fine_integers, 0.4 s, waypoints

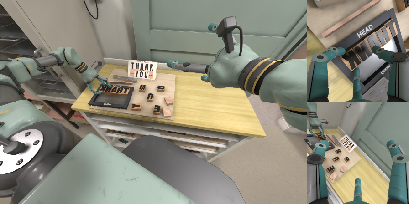R 413 81 379, 60 74 -29, 78 -63 0, 142, tips 0 -82 147, 71 41 147, -71 41 147. L 392 579 52, 24 -36 -90, 31 -85 42, 72, tips 0 47 147, 35 -23 146, -35 -25 146. Base. Camera 91 40 546, 55 32 -77, 50 -87 0
41302,8130,37917,-19717,-9378,-14575,14210,0,-8182,14668,7069,4080,14674,-7070,4081,14674,39220,57920,5151,26791,5037,2377,7170,0,4653,14656,3495,-2300,14601,-3529,-2490,14580,0,0,0

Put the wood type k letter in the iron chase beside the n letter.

41314,8132,37915,-19720,-9380,-14574,14210,0,-8180,14669,7068,4079,14675,-7068,4079,14675,39227,57913,5088,26786,5048,2354,7934,0,4706,14693,4100,-2613,14619,-4049,-2376,14617,2,-15,-2
